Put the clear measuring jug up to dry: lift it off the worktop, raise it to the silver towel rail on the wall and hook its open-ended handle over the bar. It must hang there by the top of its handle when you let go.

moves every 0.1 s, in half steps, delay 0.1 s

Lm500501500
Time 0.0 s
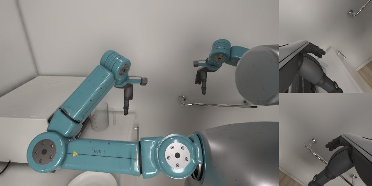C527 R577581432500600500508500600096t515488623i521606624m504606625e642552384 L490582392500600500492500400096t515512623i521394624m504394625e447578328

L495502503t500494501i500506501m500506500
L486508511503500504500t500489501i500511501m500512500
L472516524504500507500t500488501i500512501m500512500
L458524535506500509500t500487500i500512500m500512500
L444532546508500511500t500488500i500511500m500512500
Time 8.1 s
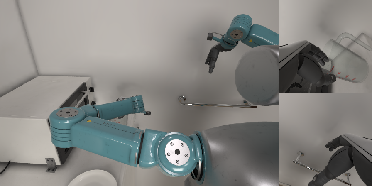C527 R586554437480597512527494596096t515488623i521606624m504606625e648543380 L475617432459588525523536410040t515481624i521426626m504426625e450572345

R535402520511520522500 L490458500496516493500
R535402520513520522500 L485468499495524487500
R535404520513520522500 L484478499495530485500
R532412518510520520500 L484490499495532485500
R528424517509516516500 L484496501493532485500
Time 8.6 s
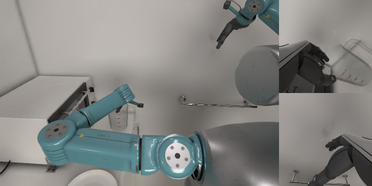C527 R595528443464590526546492589096t515488623i521606624m504606625e648533374 L473608432473592528508531405041t514481624i521425626m504425625e448578335

R519444512507512513500 L484498501491532484500
R514466507506508507500 L482498502491532484500
R507484503503504504500 L482498502491532486500
L484500501489532488500
L486498501489532488500
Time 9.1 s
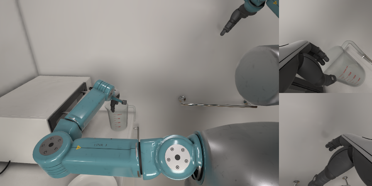C527 R599518445459585533553493584096t515488623i521606624m504606625e644528370 L469608432494597525484524404041t514481624i521425626m504425625e447583330

L486498501489530488500
L490498502492522489500
L494498501494514493500
L498500500498508498500
hold
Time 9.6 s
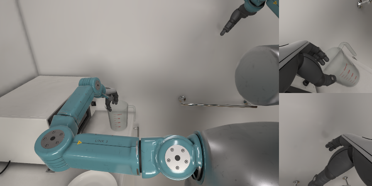C527 R599518446459585533553493584096t515488623i521606624m504606625e644528370 L467608432506598518467519407041t514481624i521425626m504425625e447581332

L500500500
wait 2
L500508500t501493500i500506500m500505500
L500518500
L498530498i500506500m500505500
L498540498t500495500i500505500m500505500
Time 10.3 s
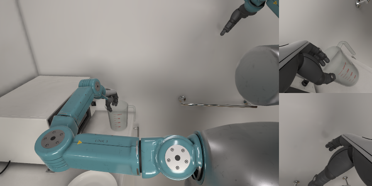C527 R599518446459585533553493584096t515488623i521606624m504606625e644528370 L467610432506598518466519408031t515476625i521430626m504429625e447581332

L498548498t500499500i500502500m500502500
L498546500t500493498i500505498m500502499
L498536500t500498500i500502500m500502500
L498524500t500495499i500504499m500502500
Lt501491497i500507498m500503499
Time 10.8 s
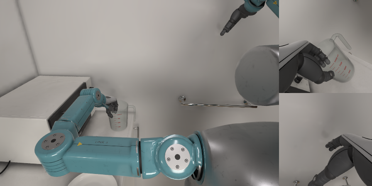C527 R599518446459585533553493584096t515488623i521606624m504606625e644528370 L466620432506598518466519408021t515470624i521435625m504433625e447583331

L500504500t500502500i500499500m500501500
hold
Lt499502502i500500502m500503501
Li500502501m500504501
Li500504500m500505500
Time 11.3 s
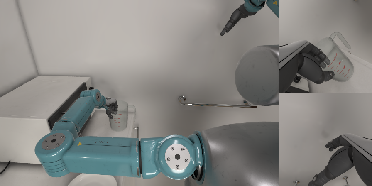C527 R599518446459585533553493584096t515488623i521606624m504606625e644528370 L466621432506598518467519408018t515470624i521437626m504436625e447583331

Lt500496500i500506500m500505500
Lt500496500m500506500
Lt500496500i500506500m500505500
Lt500496500i500506500
Lt500496500i500506499m500500499
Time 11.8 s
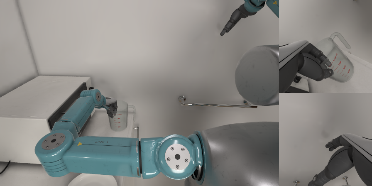C527 R599518446459585533553493584096t515488623i521606624m504606625e644528370 L466621432506598518466519408005t515464624i521444626m504444626e447583331

Lt500496500i500505499
Lt500496498i500505498m500502499
Lt501484494i499512495m501507498
Lt503474488i498519491m501510496
L500492500t504471486i498521490m501509496
L500480500m500509496
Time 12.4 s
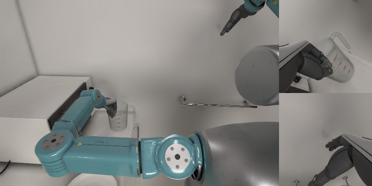C527 R599518446459585533553493584096t515488623i521606624m504606625e644528370 L466621432506598518467519408000t515461624i521448625m505447624e447583331

L500462500
L500444500
L500440500
L500452500
L500470500
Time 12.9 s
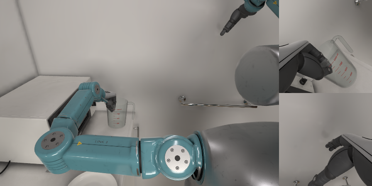C527 R599518446459585533553493584096t515488623i521606624m504606625e644528370 L466611432506598518466519408000t515460623i520448625m504446625e447581332

L500486500t504474487m501510494
hold
hold
hold
hold
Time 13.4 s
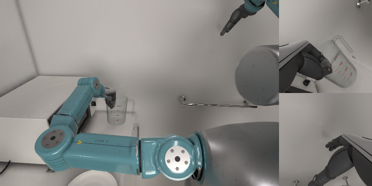C527 R599518446459585533553493584096t515488623i521606624m504606625e644528370 L466607432506598518467519408000t515460623i520448625m505446625e447581333

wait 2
Re500498500 Le500512502
hold
Le503516504
Le503522504
R500500500 Le504526507
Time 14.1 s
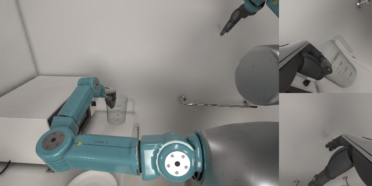C527 R599518446459585533553493584096t515488623i521606624m504606625e644528370 L466608432506598518466519408000t515460623i520448625m505446625e447583333

Le504524507
Le506532507
Le508540511
Le511546516
Le515548522
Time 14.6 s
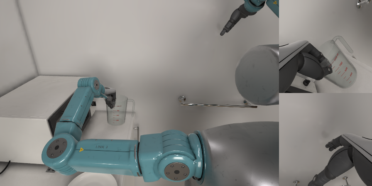C527 R599518446459585533553493584096t515488623i521606624m504606625e644528370 L466607432506598518467519408000t515460623i520448625m505446625e449590335

L502498500e517548523
L512496500500496498500t503475488m500511494
L529494500500492498500
L551488500500484498500
L574482501500476498500
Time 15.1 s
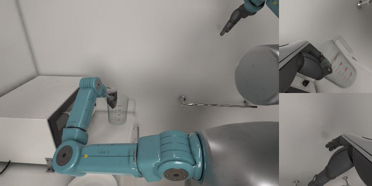C527 R599518446460585533553493584096t515488623i521606624m504606625e644528370 L469607432506598518469519407000t515460623i520448625m504446625e452599339

L592480502500468498500
L600480502499466496500e500464533
L596482501499468496500e516492558
L592482502499470496500e532522579
L594482501499468494500
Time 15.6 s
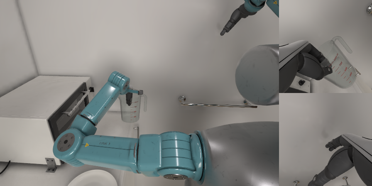C527 R599518445459585533553493584096t515488623i521606624m504606625e644528370 L491603432503598517495517402000t515460623i520448625m503447625e452593346

L602480502499466494500
L608480500499466494500e576506613
L610480500499466496500e581482608
L606482499499468496500e574456593
L600484498499470496500e558416574
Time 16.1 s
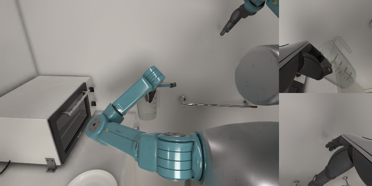C527 R599518446460585533553493584096t515488623i521606624m504606625e644528370 L518598432502599516525515404000t515460623i520448625m503447625e469596373

L595486497499470494500e550382557
L599486496499468494500e563366550
L606486497499466494500e591370547
L608488499499464496500e610388541
Re500500500 L606488501501466494500e618410529
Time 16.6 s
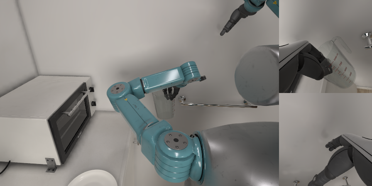C527 R599518446460585533553493584096t515488623i521606624m504606625e644528370 L544595431501599515551513415000t515460623i520448625m503447625e487569389

L604490501501468494500e622426518
L600490502501470494500e620436506
L594492501501474496500e618446497
L589494504501476496500e610456488
L585494507501478496500e611468484
